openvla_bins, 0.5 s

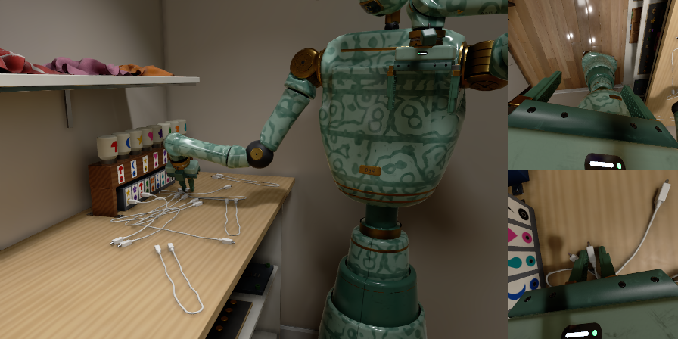R -246 68 1459, 9 74 67, 98 5 -19, 21. L 355 -137 837, 0 97 23, -83 -13 54, 110. Base. Camera 412, 0 -97 -22

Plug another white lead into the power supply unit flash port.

129 128 128 128 128 128 0 128 128 128 128 128 128 255 128 128 128
